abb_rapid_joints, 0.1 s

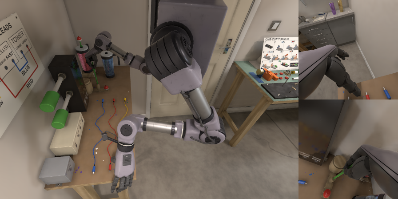R joints 18 2 101 9 -83 -4, 563 -252 218, -1 7 -100, 99 13 0, 0, tips 15 40 124, 21 49 125, 5 54 125, -11 40 61, -27 38 55. L joints -39 -3 130 -37 -86 123, 196 374 145, 38 4 -92, 42 -90 14, 96, tips 15 12 123, 26 -105 124, 5 -106 125, -16 -106 122, -40 -102 103. Torso joints 790. Base. Camera 28 593 813, 11 -71 -70, -98 -19 3
T_ROB_R: MoveAbsJ [17.9,1.7,101.3,9.5,-82.9,-4.5], vmax, fine, tool0;
T_ROB_R: g_MoveTo 0.0;
T_ROB_R: Set_thumb [15.1,39.7,123.6];
T_ROB_R: Set_index [20.5,48.6,124.9];
T_ROB_R: Set_middle [5.0,54.2,125.2];
T_ROB_R: Set_ring [-11.4,39.9,60.8];
T_ROB_R: Set_little [-27.2,37.9,55.1];
T_ROB_L: MoveAbsJ [-39.4,-2.7,129.6,-36.6,-86.0,123.0], vmax, fine, tool0;
T_ROB_L: g_MoveTo 96.0;
T_ROB_L: Set_thumb [15.0,12.0,123.1];
T_ROB_L: Set_index [25.9,-105.4,124.4];
T_ROB_L: Set_middle [5.0,-106.2,125.3];
T_ROB_L: Set_ring [-16.1,-106.3,121.7];
T_ROB_L: Set_little [-39.7,-102.0,103.2];
Set_torso [790.2];
Set_base [0.0,0.0,0.0];

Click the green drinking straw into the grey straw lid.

T_ROB_R: MoveAbsJ [19.1,1.8,103.1,9.5,-85.9,-4.0], vmax, fine, tool0;
T_ROB_R: Set_thumb [17.2,56.3,117.3];
T_ROB_R: Set_index [19.5,40.1,121.6];
T_ROB_R: Set_middle [5.0,45.0,120.1];
T_ROB_R: Set_ring [-11.4,41.0,57.8];
T_ROB_R: Set_little [-27.2,38.9,53.1];
Set_base [-0.2,0.1,0.0];
